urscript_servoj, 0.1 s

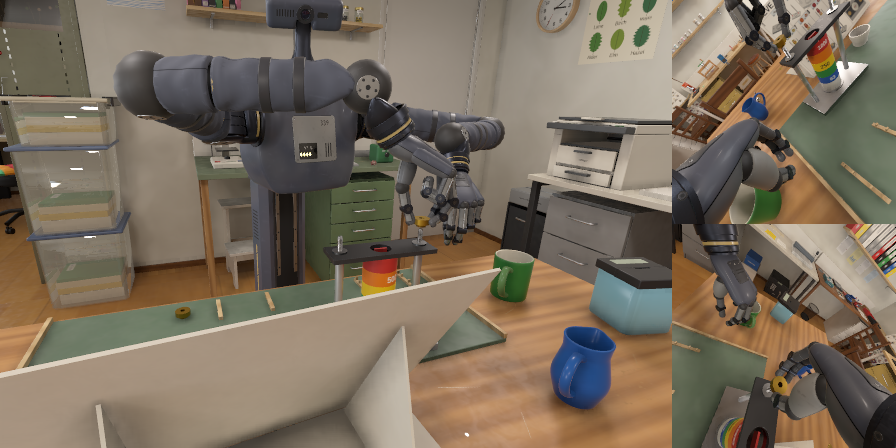R joints 104 36 -97 95 103 -54 -5, 561 -57 235, 1 -1 -100, 48 88 -1, 20, tips 15 29 124, 24 65 126, 6 63 125, -10 43 57, -22 42 51. L joints 81 55 -85 127 58 -64 47, 473 127 140, 0 0 -100, -86 52 0, 11, tips 15 -34 124, 24 -60 126, 6 -60 126, -10 -40 66, -21 -39 59. Torso joints 592. Base. Camera 977 -500 411, -79 53 -31, 55 84 2
servoj([1.8069, 0.6352, -1.6917, 1.6525, 1.7990, -0.9370, -0.0797]) # right
rq_move(201) # right
set_thumb([0.015, 0.029, 0.124]) # right
set_index([0.024, 0.065, 0.126]) # right
set_middle([0.006, 0.063, 0.125]) # right
set_ring([-0.010, 0.043, 0.057]) # right
set_little([-0.022, 0.042, 0.051]) # right
servoj([1.4128, 0.9527, -1.4878, 2.2104, 1.0151, -1.1091, 0.8161]) # left
rq_move(226) # left
set_thumb([0.015, -0.034, 0.124]) # left
set_index([0.024, -0.060, 0.126]) # left
set_middle([0.006, -0.060, 0.126]) # left
set_ring([-0.010, -0.040, 0.066]) # left
set_little([-0.021, -0.039, 0.059]) # left
set_torso([0.592])
set_base([0.000, 0.000, 0.0000])

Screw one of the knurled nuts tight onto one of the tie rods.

rq_move(240) # right
set_thumb([0.016, 0.032, 0.123]) # right
set_index([0.023, 0.061, 0.125]) # right
set_middle([0.006, 0.062, 0.125]) # right
set_ring([-0.010, 0.042, 0.058]) # right
set_little([-0.021, 0.041, 0.053]) # right
set_base([0.000, 0.000, -0.0002])
